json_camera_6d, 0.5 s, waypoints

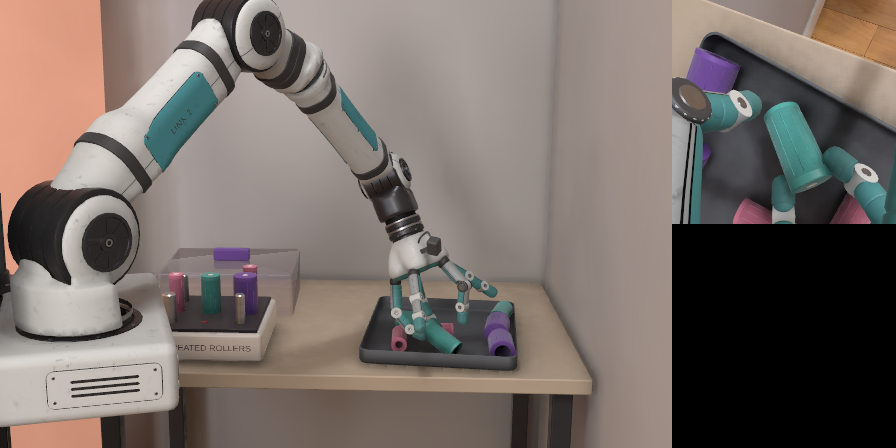R 172 159 1566, 37 93 -8, -71 33 62, 59, tips 0 -38 147, 111 -36 131, 22 30 147, -22 30 147, -113 -37 129. Base. Camera 554, 0 -98 -22
{"arm": {"position": [0.172, 0.159, 1.566], "rotation": [-0.606, 0.173, -0.777, -0.706, 0.334, 0.625], "gripper": 0.059, "thumb": [0.000, -0.038, 0.147], "index": [0.111, -0.036, 0.131], "middle": [0.022, 0.030, 0.147], "ring": [-0.022, 0.030, 0.147], "little": [-0.113, -0.037, 0.129]}, "base": [0.000, 0.000, 0.000]}

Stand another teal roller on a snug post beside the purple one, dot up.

{"arm": {"position": [0.176, 0.154, 1.563], "rotation": [-0.606, 0.175, -0.776, -0.778, 0.076, 0.624], "gripper": 0.057, "thumb": [0.000, -0.038, 0.147], "index": [0.113, -0.037, 0.129], "middle": [0.020, 0.030, 0.147], "ring": [-0.020, 0.029, 0.146], "little": [-0.114, -0.037, 0.128]}, "base": [0.000, 0.000, 0.000]}
